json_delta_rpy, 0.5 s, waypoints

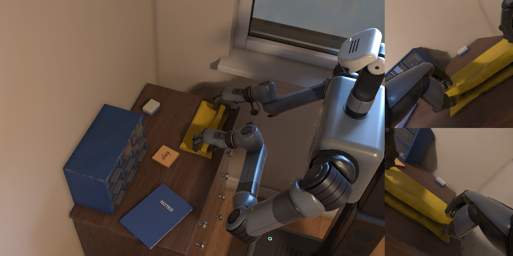R 482 -298 833, 33 0 -95, 94 -4 33, 30, tips 17 24 124, 26 71 125, 6 71 125, -15 69 121. L 488 -89 835, 35 0 -94, -94 1 -35, 30, tips 17 -24 123, 26 -70 125, 6 -70 124, -15 -70 122. Camera 226 942 2187, 19 -62 -76, -95 -32 3

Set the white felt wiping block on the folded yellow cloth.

{"right": {"position": {"x": -27.8, "y": 0.8, "z": 25.9}, "rotation": {"roll": 0.4, "pitch": 4.5, "yaw": 0.0}, "grip": 0.41, "thumb": {"thumb_x": -0.6, "thumb_y": -4.8, "thumb_z": -0.3}, "index": {"index_x": 0.0, "index_y": 4.0, "index_z": -1.0}, "middle": {"middle_x": 0.0, "middle_y": 4.6, "middle_z": -0.5}, "ring": {"ring_x": -0.8, "ring_y": 5.4, "ring_z": -0.5}}, "left": {"position": {"x": -28.6, "y": 0.0, "z": 25.6}, "rotation": {"roll": 0.3, "pitch": 4.7, "yaw": 0.1}, "grip": 0.41, "thumb": {"thumb_x": -0.2, "thumb_y": 5.8, "thumb_z": 0.5}, "index": {"index_x": 0.0, "index_y": -4.0, "index_z": 0.0}, "middle": {"middle_x": 0.0, "middle_y": -4.6, "middle_z": -0.6}, "ring": {"ring_x": -0.6, "ring_y": -4.3, "ring_z": -0.7}}}
